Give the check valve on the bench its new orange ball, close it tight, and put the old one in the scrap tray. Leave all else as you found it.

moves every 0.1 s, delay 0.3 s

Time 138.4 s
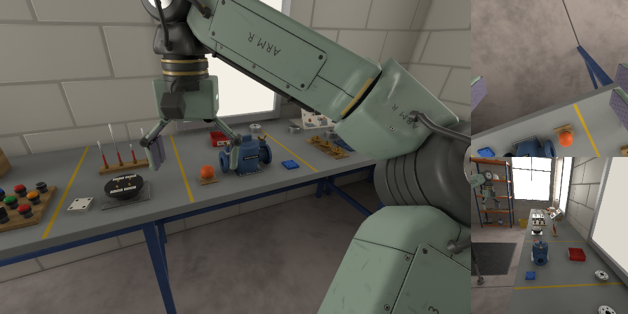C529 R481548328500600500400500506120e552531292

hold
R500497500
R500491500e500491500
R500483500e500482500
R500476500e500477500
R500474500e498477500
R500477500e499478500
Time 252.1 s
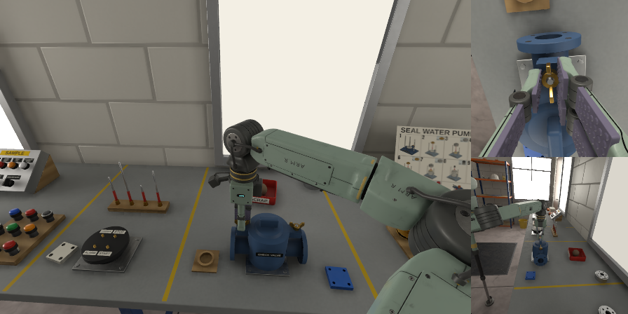C529 R503608354500600500518500598015e568552292

R500500501500550500500
R500500501500550500500e500503502
R501500501500550500500e500503501
R501500501500549500500e499498500
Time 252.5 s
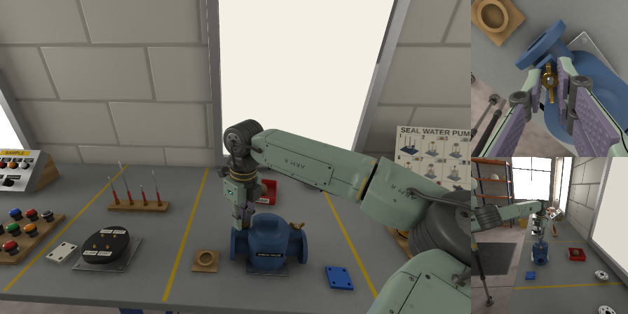C529 R503608354500600500578500563015e568553292

R501500501500549500500e499500501
R501499501500549500500
R501499501499549500500e499500501
R501499501499548499500e500503502
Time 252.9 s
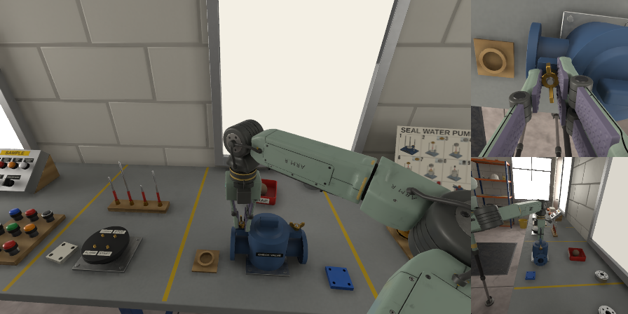C529 R503608354499600500600501495015e568553292

R501499500500541499500
R501499500500533499500e499494498
R501499500500529500500e501504501
R500499500500527500500e502507502
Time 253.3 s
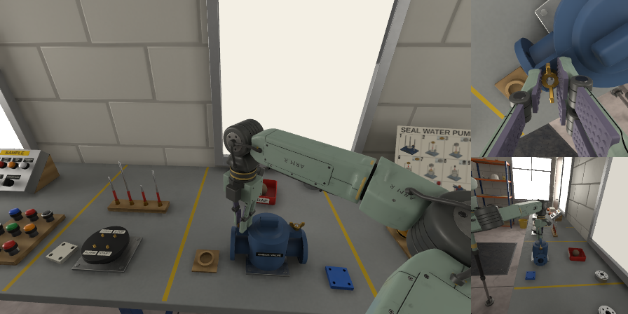C529 R503607354500600500573500432015e568553292

R500499500500518500500
hold
R500500500499503499500
hold
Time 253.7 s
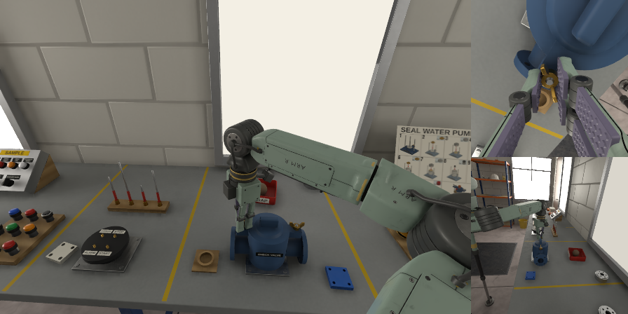C529 R503608354499600501542501409015e569554292

hold
R500500500499502499524
hold
hold
hold
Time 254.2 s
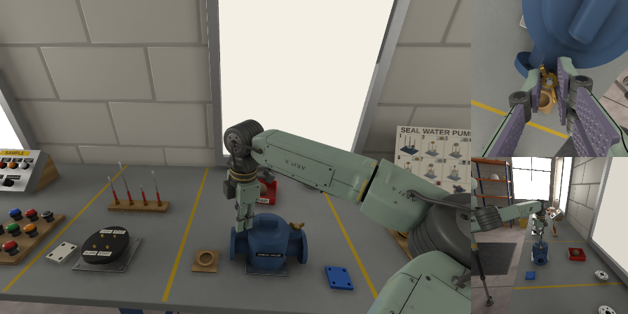C529 R503608354499600501539501408015e569554292

R500500500500500500500
hold
R500498500
R500488500
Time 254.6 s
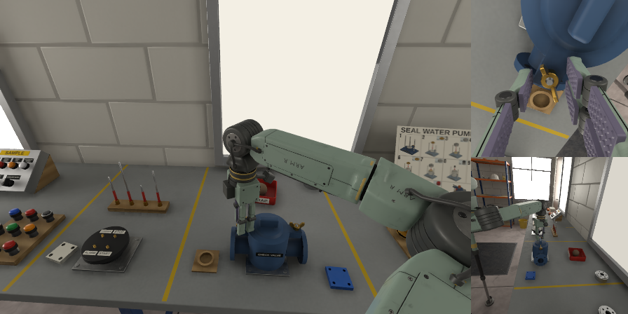C529 R503608354500600500538500407039e568553292

R500476500
R500465498
R500459494
R499460484
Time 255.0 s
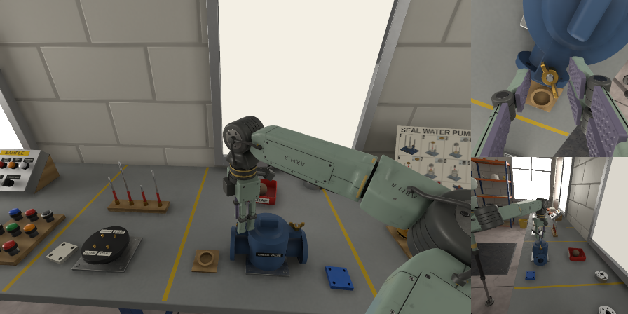C529 R503604354500600500538500407040e568553292

R498466474
R498475467
R499484467e508495482
R499489471
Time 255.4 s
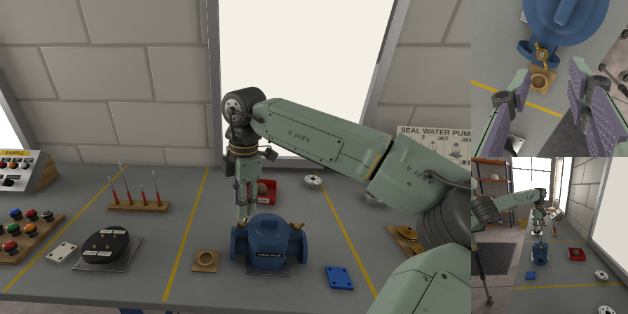C529 R503588349500600500538500408040e567545289

R499492477
R499496487
hold
hold
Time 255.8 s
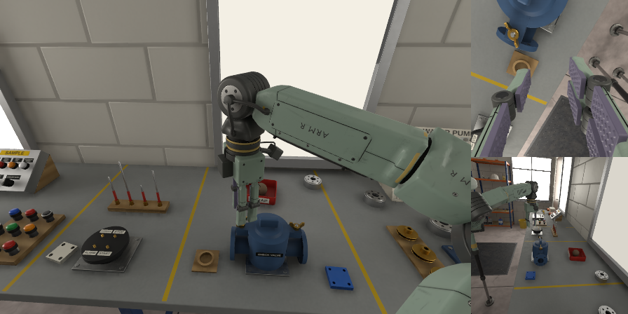C529 R502581336500600501538501407040e569541280

hold
hold
hold
hold
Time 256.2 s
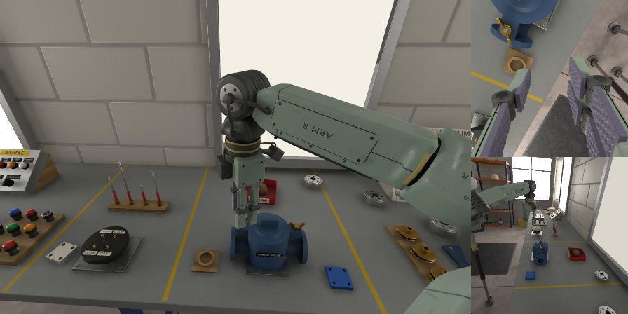C529 R502580334500600500538500407040e570541279

hold
hold
hold
hold
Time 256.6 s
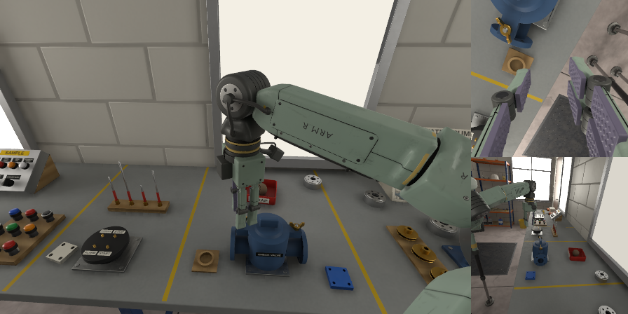C529 R502580334500600500538500407040e570541279

hold
hold
hold
hold
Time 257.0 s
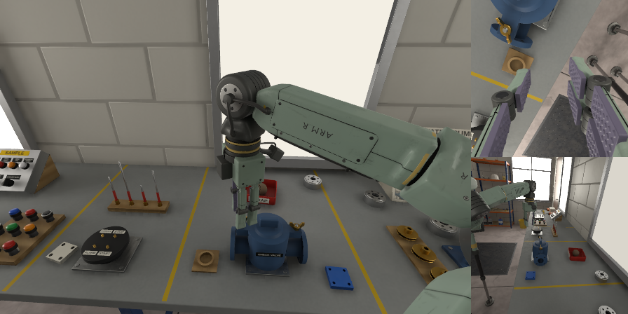C529 R502580334500600500538500407040e570541279

done
